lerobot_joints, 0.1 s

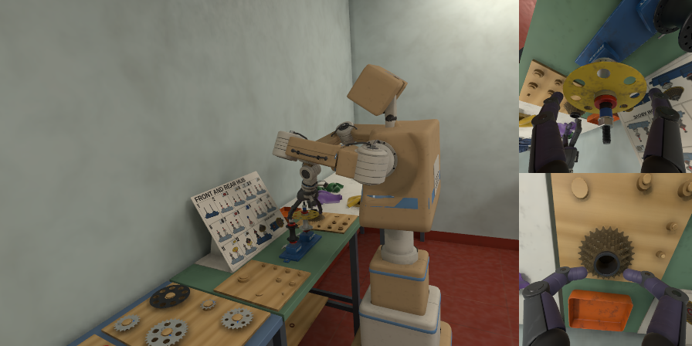R joints 99 26 -126 66 -62 19 38, 483 -331 870, 0 1 -100, -8 100 1, 48, tips 0 -33 130, 0 32 130. L joints 104 -6 -109 94 -56 -10 56, 400 -53 937, 30 -28 -91, 70 71 1, 126, tips 0 75 146, 0 -74 146. Torso joints 519. Base. Camera -198 1174 1426, 54 -81 -20, -84 -53 -11
{"right_j1.pos": 98.8, "right_j2.pos": 26.3, "right_j3.pos": -126.4, "right_j4.pos": 66.0, "right_j5.pos": -61.8, "right_j6.pos": 19.4, "right_j7.pos": 37.6, "right_grip.pos": 38, "right_thumb_x.pos": 0.0, "right_thumb_y.pos": -32.9, "right_thumb_z.pos": 130.1, "right_index_x.pos": 0.0, "right_index_y.pos": 32.0, "right_index_z.pos": 130.3, "left_j1.pos": 103.6, "left_j2.pos": -6.4, "left_j3.pos": -109.2, "left_j4.pos": 93.8, "left_j5.pos": -55.6, "left_j6.pos": -9.6, "left_j7.pos": 55.6, "left_grip.pos": 100, "left_thumb_x.pos": 0.0, "left_thumb_y.pos": 74.9, "left_thumb_z.pos": 146.2, "left_index_x.pos": 0.0, "left_index_y.pos": -74.0, "left_index_z.pos": 146.5, "t1.pos": 519.1, "forward.pos": 0.0, "left.pos": 0.0, "turn_left.pos": 0.0}

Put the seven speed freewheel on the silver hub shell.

{"right_j1.pos": 97.0, "right_j2.pos": 25.9, "right_j3.pos": -126.5, "right_j4.pos": 64.6, "right_j5.pos": -60.5, "right_j6.pos": 18.9, "right_j7.pos": 37.3, "right_grip.pos": 38, "right_thumb_x.pos": 0.0, "right_thumb_y.pos": -32.3, "right_thumb_z.pos": 130.6, "right_index_x.pos": 0.0, "right_index_y.pos": 32.1, "right_index_z.pos": 130.2, "left_j1.pos": 102.5, "left_j2.pos": -2.5, "left_j3.pos": -109.9, "left_j4.pos": 103.8, "left_j5.pos": -52.8, "left_j6.pos": -21.6, "left_j7.pos": 59.9, "left_grip.pos": 100, "left_thumb_x.pos": 0.0, "left_thumb_y.pos": 74.2, "left_thumb_z.pos": 146.1, "left_index_x.pos": 0.0, "left_index_y.pos": -73.9, "left_index_z.pos": 146.4, "t1.pos": 518.5, "forward.pos": 0.0, "left.pos": 0.0, "turn_left.pos": 0.0}
